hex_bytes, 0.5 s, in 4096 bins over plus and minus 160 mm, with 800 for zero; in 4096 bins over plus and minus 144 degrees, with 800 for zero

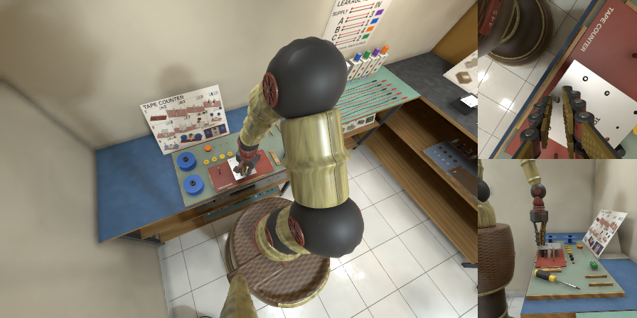R 38 826 386, 0 100 0, -85 0 53, 14. Camera 1728, 0 87 49, 100 0 0

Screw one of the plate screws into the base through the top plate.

81C81D808803801468E4C
